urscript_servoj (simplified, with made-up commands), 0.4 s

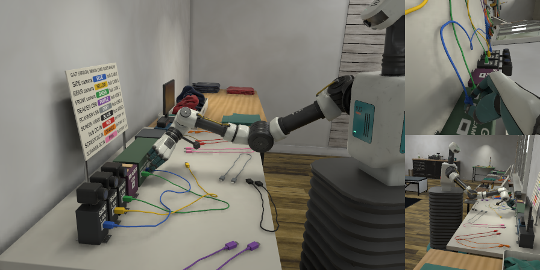R joints 50 26 60 62 -75 -109, 685 -366 851, 66 -8 -75, 13 99 1, 2, tips 17 35 124, 16 57 126, 7 45 62, -10 43 56, -22 42 51. Torso joints 283. Base. Camera 675 781 1325, -15 -95 -28, -99 15 2
servoj([0.8754, 0.4582, 1.0518, 1.0834, -1.3029, -1.9102])
rq_move(251)
set_thumb([0.017, 0.035, 0.124])
set_index([0.016, 0.057, 0.126])
set_middle([0.007, 0.045, 0.062])
set_ring([-0.010, 0.043, 0.056])
set_little([-0.022, 0.042, 0.051])
set_torso([0.283])
set_base([0.000, 0.000, 0.0000])

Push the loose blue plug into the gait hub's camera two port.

servoj([0.9988, 0.4449, 0.8428, 1.0813, -1.3108, -2.0490])
rq_move(255)
set_thumb([0.020, 0.070, 0.106])
set_index([0.024, 0.020, 0.104])
set_middle([0.007, 0.045, 0.063])
set_ring([-0.010, 0.043, 0.055])
set_base([0.000, 0.000, 0.0002])
